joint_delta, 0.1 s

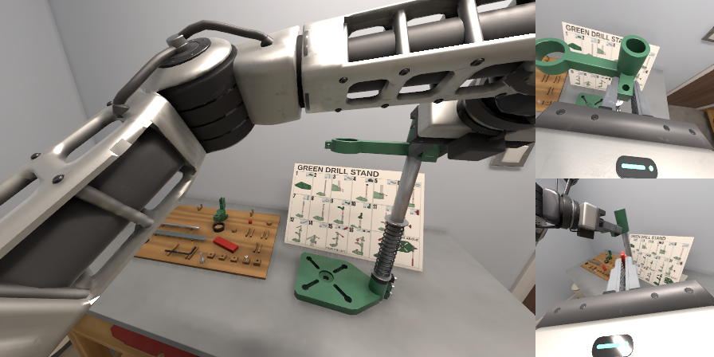R joints 109 99 -88 118 -22 39 -56, 411 -276 370, 60 80 -3, 80 -60 0, 5. L joints 127 -7 -90 75 -112 91 84, 511 -100 389, 85 8 -53, 8 -100 -1, 22. Torso joints 354. Base. Head 22 20. Camera 126 35 448, 87 36 -34, 38 -92 0

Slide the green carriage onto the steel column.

R500501501500500500501496 L467507465564472491565478 B500500500
